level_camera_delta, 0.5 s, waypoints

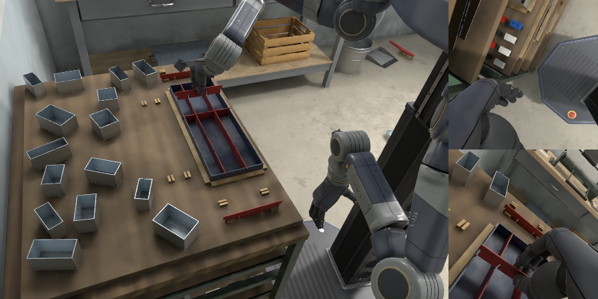R -36 619 882, -3 100 9, -38 -9 92, 0, tips 15 40 124, 23 53 125, 6 52 125, -10 43 56, -22 41 51. L 361 756 558, 63 76 -11, 77 -64 -1, 96, tips 15 12 123, 21 -106 124, 4 -106 125, -13 -107 122, -28 -104 102. Base. Camera 1576, 5 70 71, 100 -6 0

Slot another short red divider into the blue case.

R500520501500500500500t501511496i499495498m499494497r500499500l501499501 L500500500500499500500 B500499500
